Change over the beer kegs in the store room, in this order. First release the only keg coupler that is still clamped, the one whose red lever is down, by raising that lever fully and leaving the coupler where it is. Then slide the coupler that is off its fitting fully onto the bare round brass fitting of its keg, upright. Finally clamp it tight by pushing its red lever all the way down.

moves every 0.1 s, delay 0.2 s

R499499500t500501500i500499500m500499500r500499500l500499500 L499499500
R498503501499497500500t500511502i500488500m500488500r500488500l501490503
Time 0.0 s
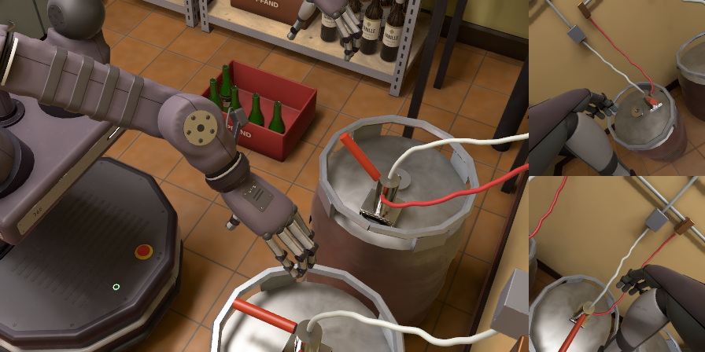C550 R498702389500600500588500453114t515476637i521609641m504609641r487610636l472611618e386616406 L527707519500600500412500547114t515524637i521391641m504391640r487390636l472389618e424610548

R496510502499492499500
R493519503497487499500t500517502i500488500m500488500r500488500l500485501
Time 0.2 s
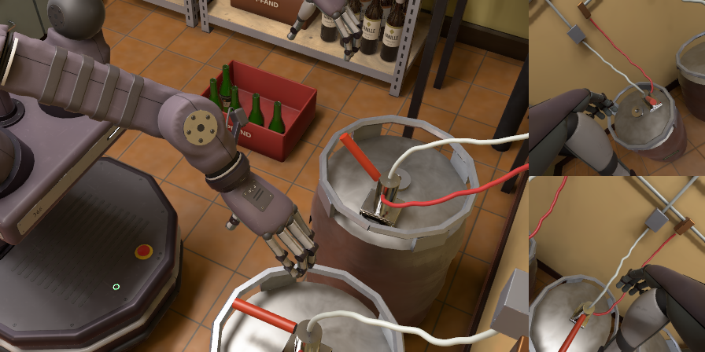C550 R498702389500600500588500453114t515477638i521608641m504609641r487609636l472610619e386616406 L527707519500600500412500547114t515524637i521391641m504391640r487390636l472389618e424610548

R491526504497482498500t500514500i500488500m500488500r500488500l500488500
R490530505496479498500t500512500i500488500m500488500r500488500l500490499
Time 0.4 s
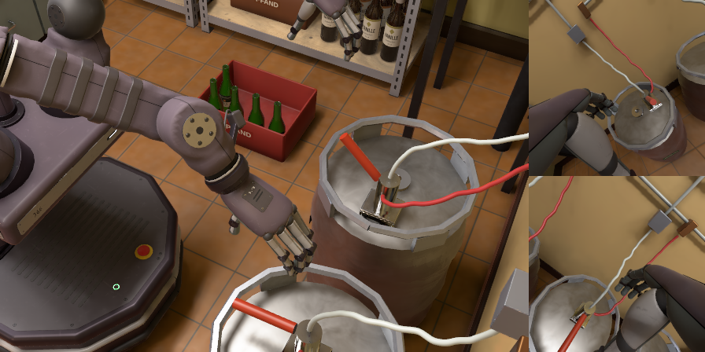C550 R498704390500600499590500457098t515486639i521598641m504599641r487599636l473601621e385616405 L527707519500600500412500547114t515524637i521391641m504391640r487390636l472389618e424610548

R490532506496477497500t500510500i500488500m500488500r500488500l500489500
R490532506496477497500t500511500i500488500m500488500r500488500l500488500
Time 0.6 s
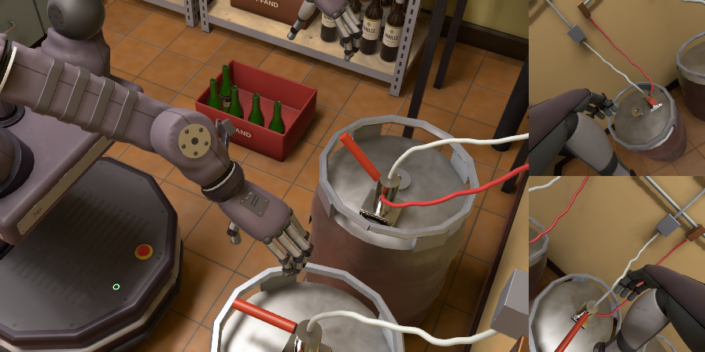C550 R497708390501600497594498467080t515496640i521591641m504592641r488592636l473592621e385617405 L527707519500600500412500547114t515524637i521391641m504391640r487390636l472389618e424610548

R490532506496477497500t500511500i500488500m500488500r500488500l500488500e501506489
R489533507496476498500i500495500m500495500r500495500l500495500e499513476
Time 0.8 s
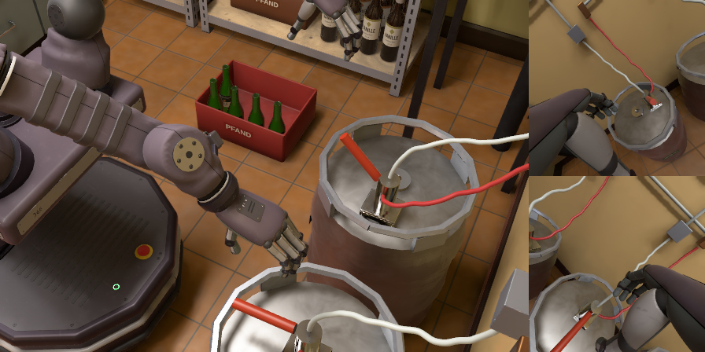C550 R495714391503600494598496480068t515501640i521584641m504584641r488585636l473586621e384617404 L527707519500600500412500547114t515524637i521391641m504391640r487390636l472389618e424610548

R487535507496476499500i500495500m500495500r500495500l500497500e495521461
R487535507496476499500t500498500i500497499m500498499e493529451
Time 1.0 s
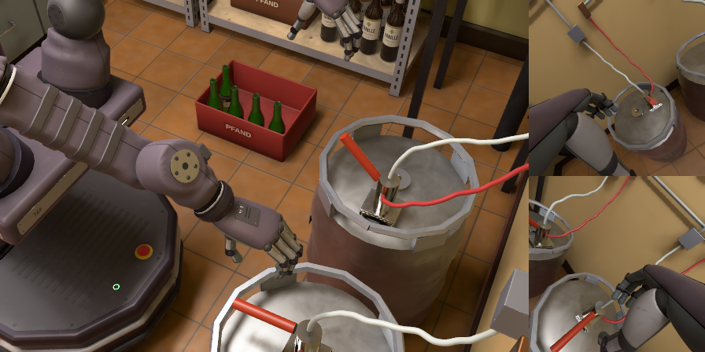C550 R494719392506600492600494493053t515509640i521576641m504576641r488577636l473578621e385617403 L527707519500600500412500547114t515524637i521391641m504391640r487390636l472389618e424610548

R488533506496477498500t501511499i500489498m500494499e492533449
R489531506496477497500t499500500i500499500m500499500
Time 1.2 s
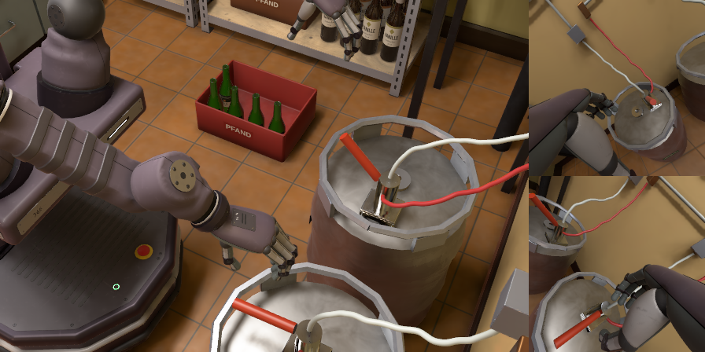C550 R492725393507599490600494507049t515511640i521574641m504575641r488575636l473577621e384620397 L527707519500600500412500547114t515524637i521391641m504391640r487390636l472389618e424610548

R490531505496477497500t500511498i500494499m500496499
R490532505496476497500t499495500i500505501m500501501
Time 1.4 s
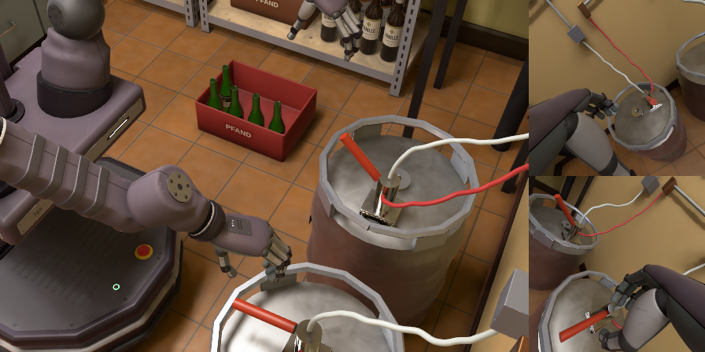C550 R491730394509599489598493520041t516515639i521569639m504572640r488574636l473577621e383625389 L527707519500600500412500547114t515524637i521391641m504391640r487390636l472389618e424610548

R490532505496476497500
R490533505496477497500m500502501
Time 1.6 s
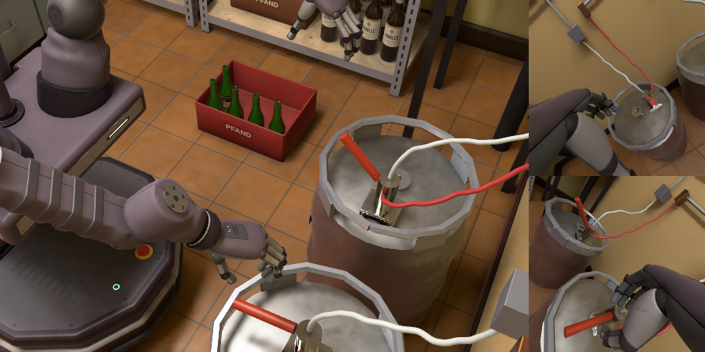C550 R489736395512598488594492533038t515517639i521568640m504571640r488574636l473577621e382631382 L527707519500600500412500547114t515524637i521391641m504391640r487390636l472389618e424609548

R490534505496477498500
R493539503496478498500
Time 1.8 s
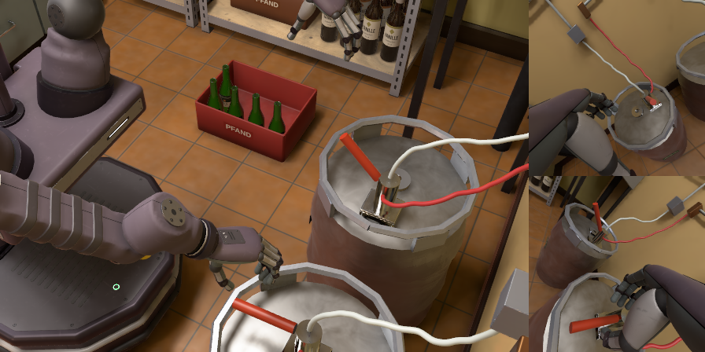C550 R488741395516598487588492546045t515512639i521572640m504572641r488574636l473577621e381636376 L527707519500600500412500547114t515524637i521391641m504391640r487390636l472389618e424609548

R498545501496479498500e515532486
R502546498497483498500e518534488
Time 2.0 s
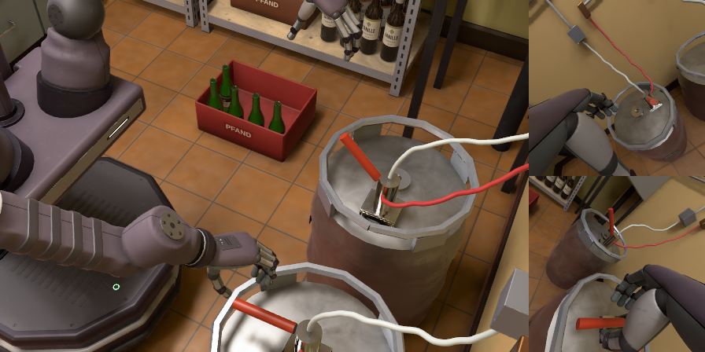C550 R487747396518597487582492557047t515511639i521573640m504573641r488574636l473577621e381642372 L527707518500600500412500547114t515524637i521391641m504391640r487390636l472389618e424609548

R505541497498487499500e519531491
R506535496e516529492
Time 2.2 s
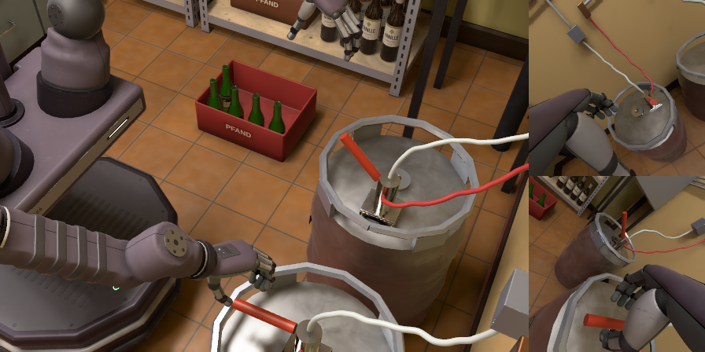C550 R487754396521597487574493567047t515511639i521573640m504573641r488574636l473577621e383647369 L527707519500600500412500547114t515524637i521391641m504391640r487390636l472389618e424609548

R506529496499496500500
R504522498
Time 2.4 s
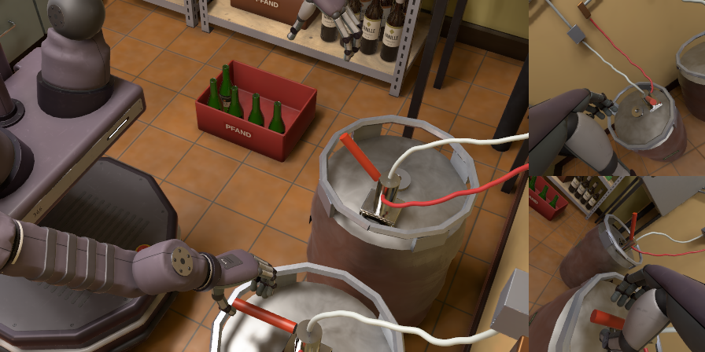C550 R488761396522597488569493572047t515511639i521573640m504573641r488574636l473577621e386652368 L527707519500600500412500547114t515524637i521391641m504391640r487390636l472389618e424610548

R502512499
hold
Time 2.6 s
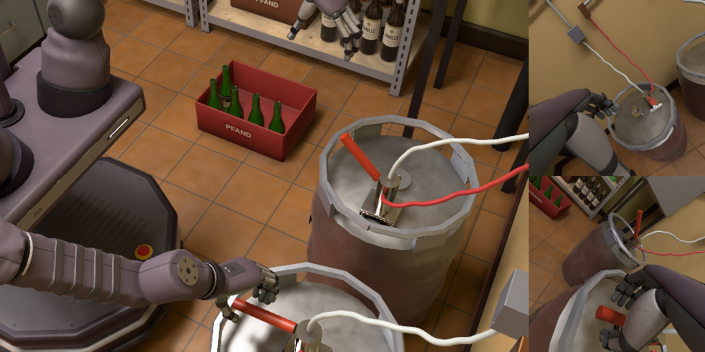C550 R489766395522597488568493573047t515511639i521573640m504573641r488574636l473577621e388657366 L527707518500600500412500547114t515524637i521391641m504391640r487390636l472389618e424609548

hold
hold
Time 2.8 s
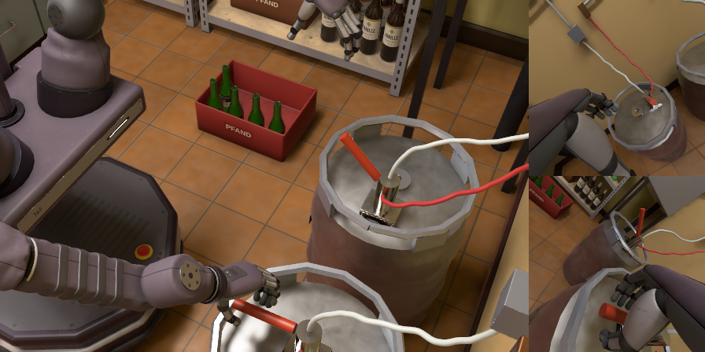C550 R489768395523597488567494574047t515511639i521573640m504573641r488574636l473577621e389659366 L527707519500600500412500547114t515524637i521391641m504391640r487390636l472389618e424609548

hold
hold
R499498500
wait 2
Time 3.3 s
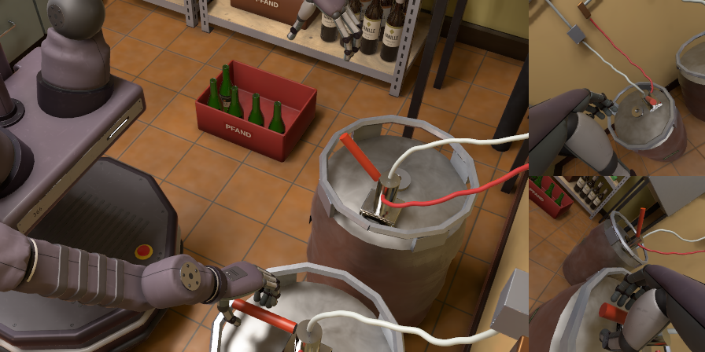C550 R489768395523597488567493574047t515511639i521573640m504573641r488574636l473577621e390660366 L527707519500600500412500547114t515524637i521391641m504391640r487390636l472389618e424609548

hold
R500501500t500506500i500495500m500495500r500495500l500495500
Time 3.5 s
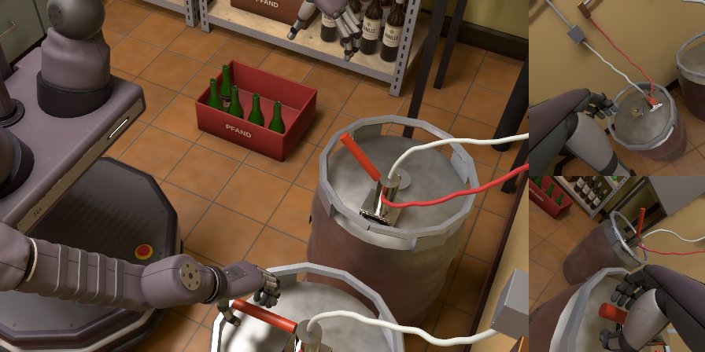C550 R489768395523597488567493574047t515511639i521573640m504573641r488574636l473577621e389659366 L527707519500600500412500547114t515524637i521391641m504391640r487390636l472389618e424609548

R500502499500500499500
Ri500495500m500495500r500495500l500495500
Rt500504500i500495500m500495500r500495500l500495500
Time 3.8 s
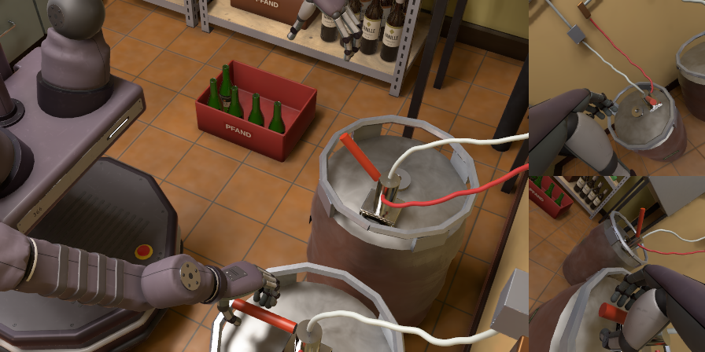C550 R489768395523597488567493574042t515514639i521570640m504570641r488571636l473574621e389659366 L527707519500600500412500547114t515524637i521391641m504391640r487390636l472389618e424609548

Ri500495500m500495500r500495500l500495500
Rt500503500i500495500m500495500r500495500l500495500
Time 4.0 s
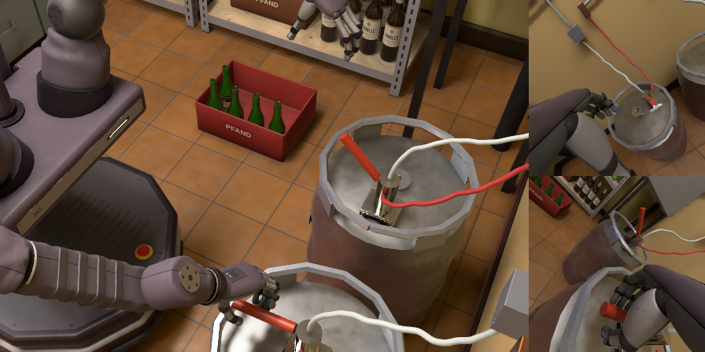C550 R489769395523597488567493574036t515517639i521567640m504567641r488568636l473571621e389660365 L527707519500600500412500547114t515524637i521391641m504391640r487390636l472389618e424609548

Rt500504500i500495500m500495500r500495500l500495500
Ri500495500m500495500r500500499l500495500
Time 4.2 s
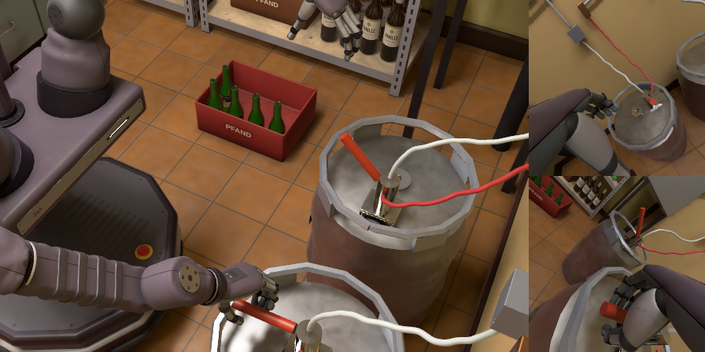C550 R489769395523596488567493574030t515519639i521564640m504564641r488565636l473568621e389661365 L527707519500600500412500547114t515524637i521391641m504391640r487390636l472389618e424609548

Rt500504500i500495500m500495500r500501500l500495500
Rt500504500i500495500m500495500l500495500
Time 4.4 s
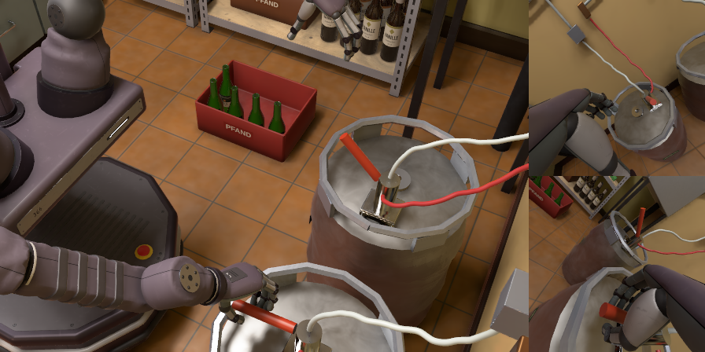C550 R489769395523596488567493574025t515521639i521561641m504561641r487563636l473565621e389661365 L527707519500600500412500547114t515524637i521391641m504391640r487390636l472389618e424609548

Rt500504500i500495500m500495500l500499500
Rt500504500i500495500m500495500l500501500
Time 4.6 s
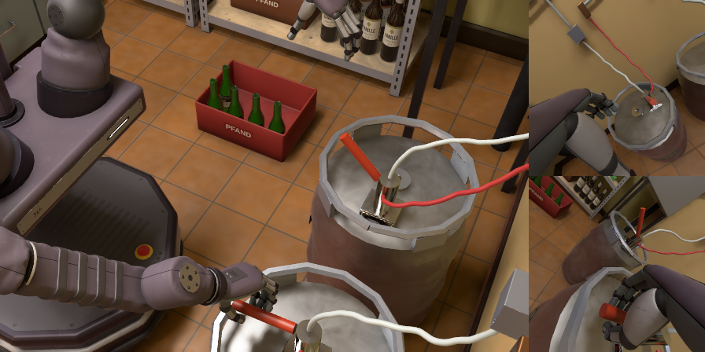C550 R489769395523596488567493574020t515523639i521558641m504558641r487564636l473562621e389661365 L527707519500600500412500547114t515524637i521391641m504391640r487390636l472389618e424609548

Rt500499500i500495500m500495500
R499499501501500501500i500495500m500494500
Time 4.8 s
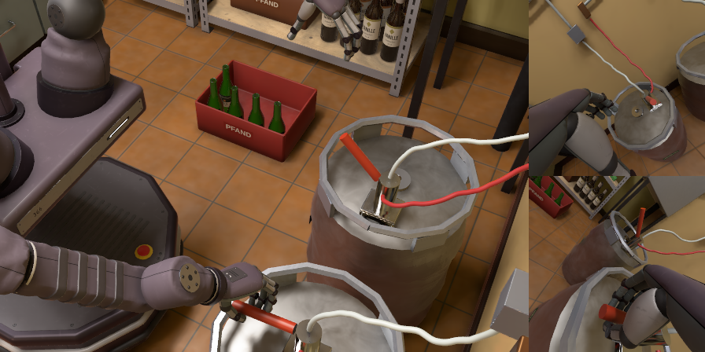C550 R489769395523596488567493574015t515525640i521555641m504555641r487565636l473562621e389661365 L527707519500600500412500547114t515524637i521391641m504391640r487390636l472389618e424609548

R499496501502500503500i500495500m500499499
R500490500503500506500i500495500
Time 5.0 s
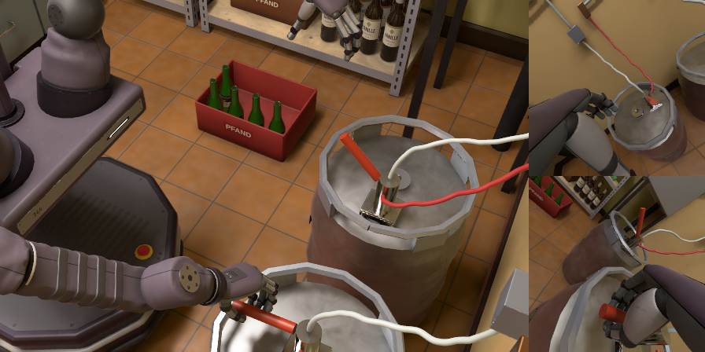C550 R489769395523596488567493574013t515524640i521552641m504552641r487565636l473563621e389661365 L527707519500600500412500547114t515524637i521391641m504391640r487390636l472389618e424609548

R501483499505500510500t501509498i500497498m500497498r500498499l500499500
R502477499507500512500t502521494i499492495m500491496r500497499l500498499
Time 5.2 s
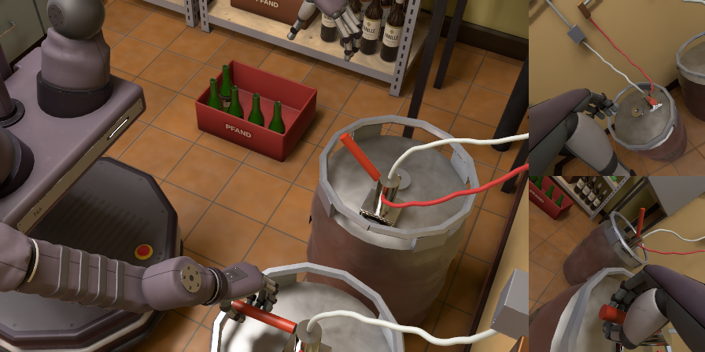C550 R489769395521597489567493574012t515523640i521548641m504552641r487565636l473563621e390659366 L527707518500600500412500547114t515524637i521391641m504391640r487390636l472389618e424609548

R503473499508500514500t504534488i498486491m501487494r500495498
R505468497509500516500t504537485i497482490m501485492r501495499l500497499
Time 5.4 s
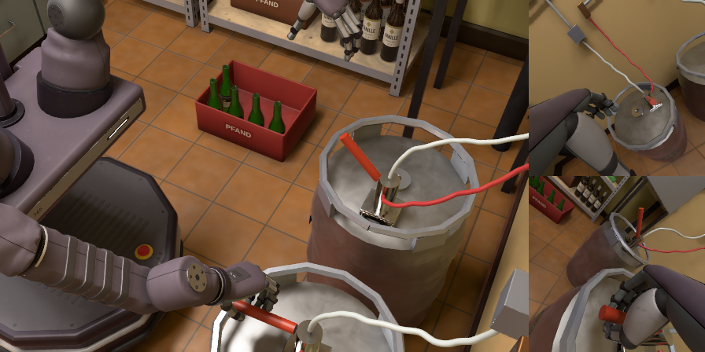C550 R489767395516598492568495574011t515524639i521548640m504553642r487564636l473562621e394654371 L527707518500600500412500547114t515524637i521391641m504391640r487390636l472389618e424609548

R508466496509501517500t504536486l500498500
R511466495509501518500t504534487i496484492m500485493r501495498
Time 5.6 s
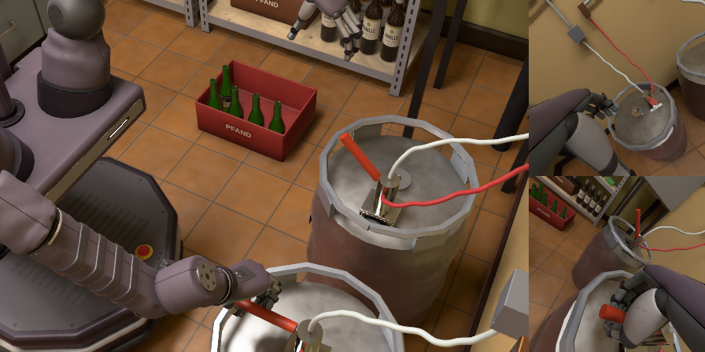C550 R489763395508600497568497574007t515527639i521546639m504552641r487563636l473562620e399648378 L527707518500600500412500547114t515524637i521391641m504391640r487390636l472389618e424609548

R513468494508501518500i492488493m500485492r500494498l500498500
R515470492508500518500
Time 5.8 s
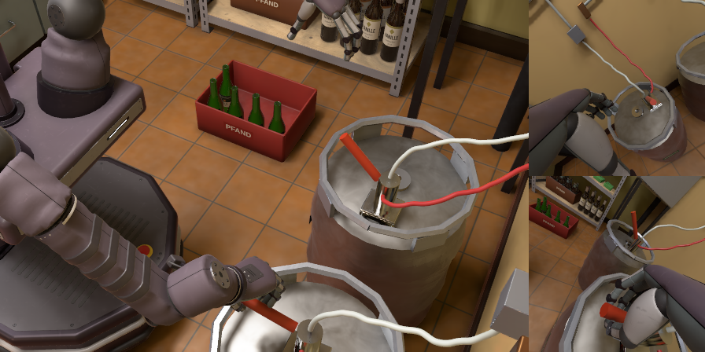C550 R489759394498600503568499573004t515529638i527543638m505552641r488563636l473561620e404645384 L527707518500600500412500547114t515524637i521391641m504391640r487390636l472389618e424609548

R516472491508500517500e531523519
R518475490507501515500i497486492m501484491r501493497l500499500e530528515
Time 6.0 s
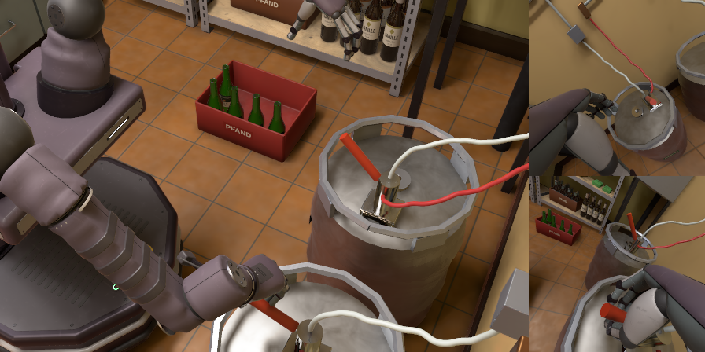C550 R490754394487599508568503574004t515529638i523544638m504552642r488563636l473559620e409646389 L526707519500600500412500547114t515524637i521391641m504391640r487390636l472389618e424609548

R518480490506501513500
R516484491504501510500
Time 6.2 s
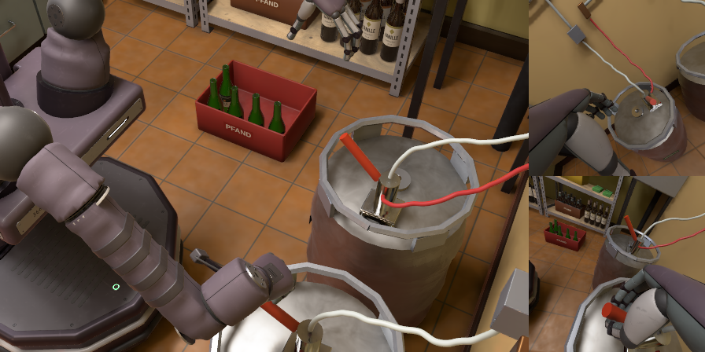C550 R492750393477596513567506574004t514530638i520545638m503552642r487563636l473559620e414649392 L526707519500600500412500547114t515524637i521391641m504391640r487390636l472389618e424609548

R511490493502501506500t505533487i502485493m502487494r500495498l500499500
hold
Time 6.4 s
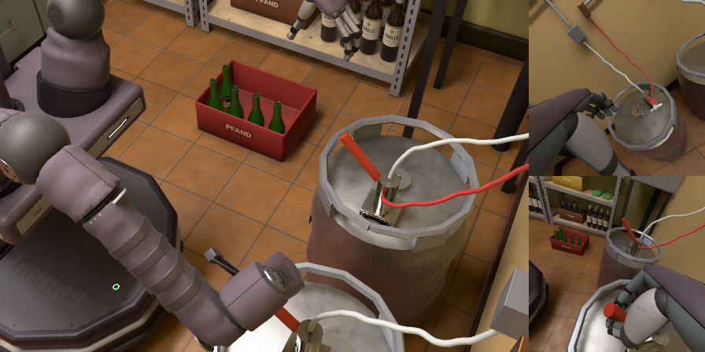C550 R494747393469594517566508575002t513530638i516544638m503550641r488562636l473558620e418653394 L526707519500600500412500547114t515524637i521391641m504391640r487390636l472389618e424609548

hold
Ri495490494m500487493r500495498l500499500
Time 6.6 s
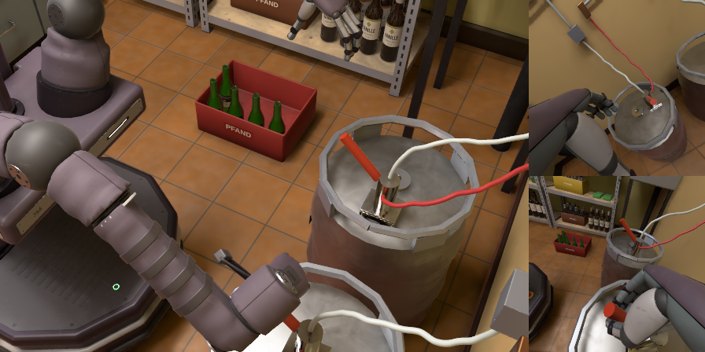C550 R495746392466592518565510575000t514531638i521542638m505550642r488563636l473558620e421658395 L527707519500600500412500547114t515524637i521391641m504391640r487390636l472389618e424609548

hold
hold
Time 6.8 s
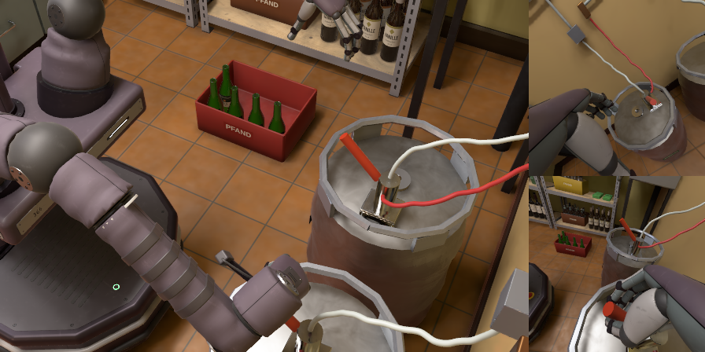C550 R495746392465592518565510575000t515531638i524540637m506550642r488563636l473558620e422659395 L527707518500600500412500547114t515524637i521391641m504391640r487390636l472389618e424609548

R503499498500501499500t505527489i501491495m499492494r500497499l500501500 L506506497497499501500t500490502i500512500m500512500r500512500l501509503
R500501499t504509497i503505499m499507499r500503500l500509501 L514514494493498502500t500489502l501510503
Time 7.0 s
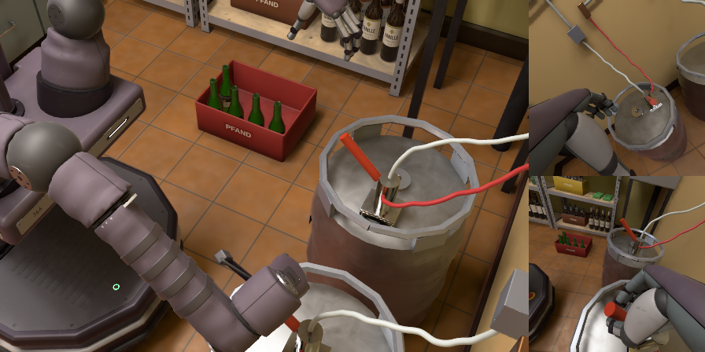C550 R494746392465592519565510575000t512532638i517543638m505548641r488563636l473557620e421658395 L526706519500600500412500547114t515524637i521391641m504391640r487390636l472389618e424609548

R499502500t503486502i502523502m499516500r500507500l500514501 L524525489489497504500t500489502i500511500m500512500r500512500l500511501
R500501501500500500500t502477503i502524503m499520500r500507500l500518500 L532534485485496506500t500488500i500511500m500511500r500511500l500511500
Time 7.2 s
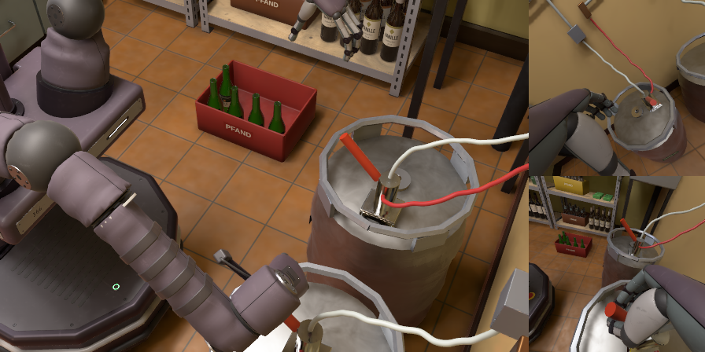C550 R494746392465592519565510575000t513532637i518543638m505549641r487564636l473557620e421658395 L527707518499600499412500547107t515519639i521397641m504397641r488396636l473394620e425609548

Rt501472502i502527502m500518499r500508500l500513500 L538540482482495507500t500489502i500505500m500502500r500505500l500505499
R497500500t500485500i501514501m500514499 L542544480479494507500t500497500i500503500m500504500r500503500l500503500
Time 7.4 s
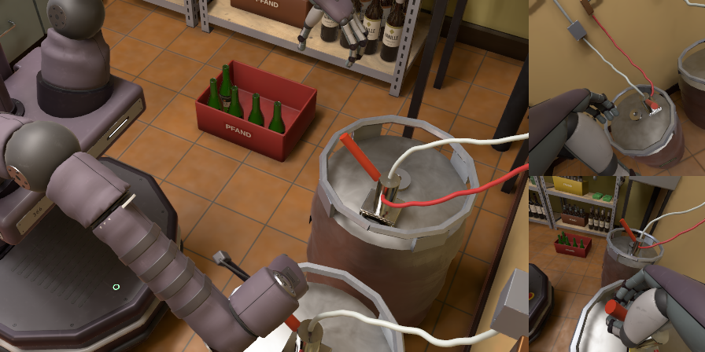C550 R494746392466592519566509575015t515528638i519556639m504559641r487569636l473568621e421658394 L531712516497600492411501545094t515513640i521403641m504404641r488403636l473401621e430611545

R493493503t500496499i500507500m500506499 L544545480478494507500t500495501i500503500m500503500r500503500l500502500
R488485506t500502500m500502500 L544546480478494507500t501481500i500512499m500508499r500503500
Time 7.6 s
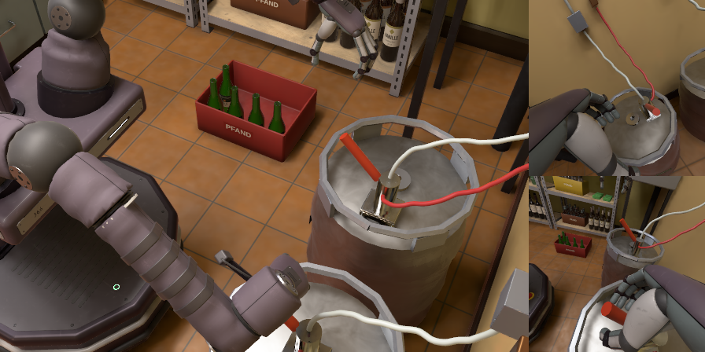C550 R494746392465592519565509575047t515509640i521571640m504571640r487573636l473577621e421658395 L538719513493598483409501542082t515505641i521409641m504407641r488408636l473406621e440615542

R482475509499502498500i500499500 L544547480478493507500t500501500i500501500m500501500
R476470511497503496500 L544547480478493507500t500488500i500508500m500505500
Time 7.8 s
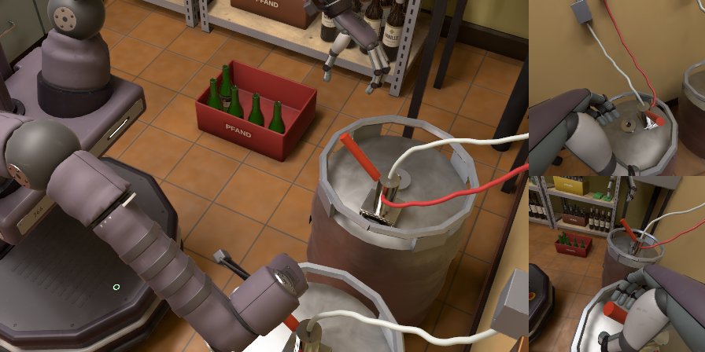C550 R493745393465592519565509575052t515508639i521575641m504575640r487575636l473578621e421657395 L545726509489595471408502539079t515504641i521410641m504410641r488409636l473407621e451621541

R475469512495507492500 L543547480479493507500t499511498i500495500m500499500
R476471512493509489500 L543548480479493507500
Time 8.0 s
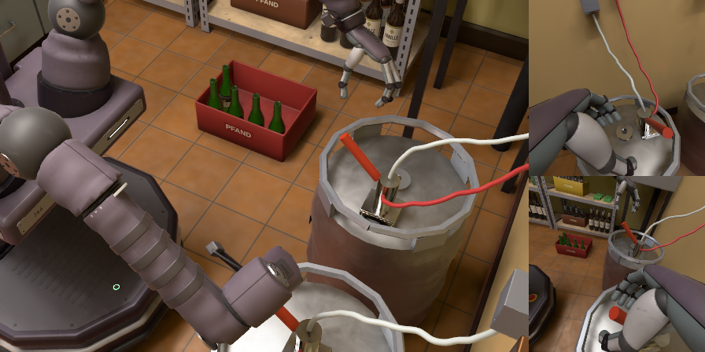C550 R490741394466592519566509574051t515509639i521575640m504575640r487575636l473578621e419652395 L552734505486590459407502536069t515497641i521414641m504412640r488411636l473408621e461630542

R477475511491512487500 L540548478479493507500i500495500
R478477511491512486500 L535549475479493507500
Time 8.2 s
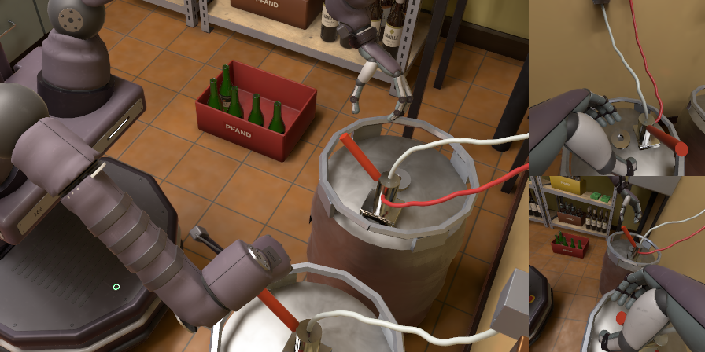C550 R487736396471594517570508571050t515509639i521574640m504575640r487575636l473578621e413643397 L559742501484584448405502532069t515498640i521415641m504413640r488411636l473408621e469641543

R478478511490513486500 L525546470481494506500
R478478511490513486500 L514542467484495505500
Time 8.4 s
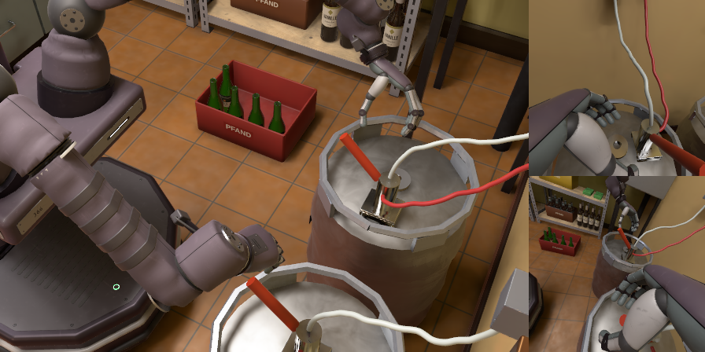C550 R484732398480597513575506566050t515509640i521574640m504575640r487575636l473578621e405633398 L566749497483577438404502529077t515504639i521412640m504412640r488411636l473408621e477653544

R478478511490513486500 L504533469488496504500
R478480510491512486500 L498524474492497503500
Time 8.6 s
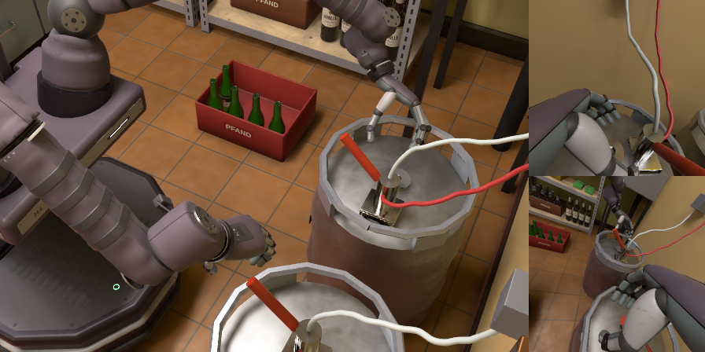C550 R481729399489599509580504560050t515509639i521574640m504575640r487575636l473578621e396626399 L571757492482569430403501526078t515505639i521412641m504412640r488411636l473408621e482666543

R481482509492511488500 L497514483
R484486507493509491500
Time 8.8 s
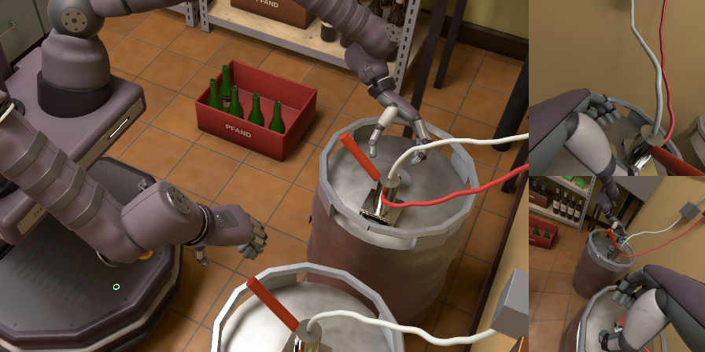C550 R478725401497600504584500554050t515509640i521574640m504575640r487575636l473578621e387620400 L571762486482564425403500524078t515505639i521412641m504412640r488411636l473408621e484674543

R489491505495506494500
hold
